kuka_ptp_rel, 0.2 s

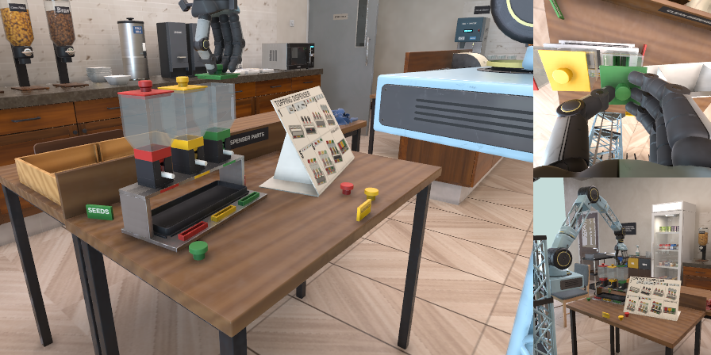R joints -13 28 6 100 -6 52 90, 696 192 368, 1 -3 -100, 37 -93 3, 23, tips 0 -23 177, 30 18 178, 0 23 180, -30 18 178. Torso joints 614. Base. Camera -181 686 409, 76 -56 -33, -59 -81 -1

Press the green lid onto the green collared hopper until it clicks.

PTP_REL {A1 -0.36, A2 1.47, A3 -0.24, A4 -1.30, A5 -0.26, A6 -0.34, A7 0.26}
GRIP(7.8)
